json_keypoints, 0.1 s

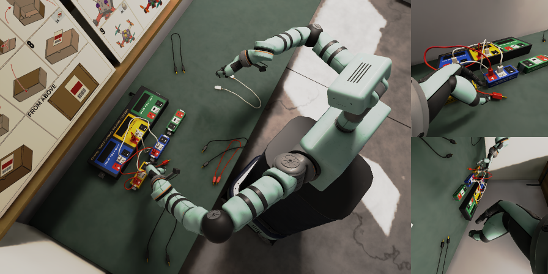R 519 41 213, 64 0 -77, 0 100 0, 10, tips 12 23 105, 13 56 106, 6 36 62. L 444 463 60, 13 -57 -81, -96 -29 5, 14, tips 13 -21 104, 13 -58 105, 6 -37 62. Base. Camera 122 681 1333, 20 -32 -93, -73 -68 8
{"right": {"points": [442.3, 41.9, 305.0, 519.3, 26.4, 213.1, 519.4, 56.6, 213.1], "thumb": [12.5, 23.1, 104.6], "index": [12.7, 55.5, 105.7], "middle": [5.5, 36.3, 62.4]}, "left": {"points": [428.4, 532.4, 157.1, 428.4, 458.6, 60.9, 460.6, 468.3, 59.4], "thumb": [12.6, -20.8, 104.4], "index": [12.7, -57.6, 105.0], "middle": [5.7, -36.5, 61.9]}, "base": [0.0, 0.0, 0.000]}

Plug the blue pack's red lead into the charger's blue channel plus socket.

{"right": {"points": [442.4, 41.8, 305.0, 519.4, 26.1, 213.0, 519.5, 56.8, 213.0], "thumb": [12.0, 22.7, 105.2], "index": [12.6, 55.6, 105.8], "middle": [5.5, 36.2, 62.2]}, "left": {"points": [426.7, 533.1, 150.9, 427.6, 458.7, 55.2, 459.6, 468.7, 53.7], "thumb": [12.7, -20.8, 104.4], "index": [12.6, -57.7, 105.0], "middle": [5.6, -36.2, 61.2]}}
